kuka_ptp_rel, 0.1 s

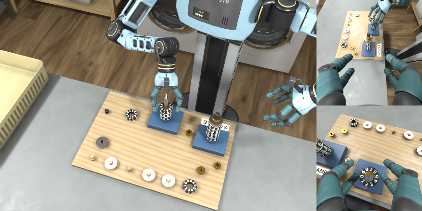R joints 36 27 -53 126 25 -90 130, 458 -24 120, 54 26 -80, 44 -90 0, 64, tips 19 -41 132, 19 39 132, -19 33 131, -19 -34 131. L joints 85 88 -71 103 -51 85 -152, 425 319 280, 11 -64 -76, -98 -17 0, 72, tips 19 44 131, 19 -44 131, -19 -44 131, -19 44 131. Torso joints 731. Camera 1116 266 1111, -53 -26 -81, -44 90 0

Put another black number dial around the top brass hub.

R: PTP_REL {A1 0.90, A2 -0.64, A3 0.50, A4 -0.39, A5 0.73, A6 -0.81, A7 -0.27}
R: GRIP(85.2)
R: SET_middle({middle_x 0.0, middle_y 1.7, middle_z -0.3})
R: SET_ring({ring_x 0.0, ring_y -1.8, ring_z -0.5})
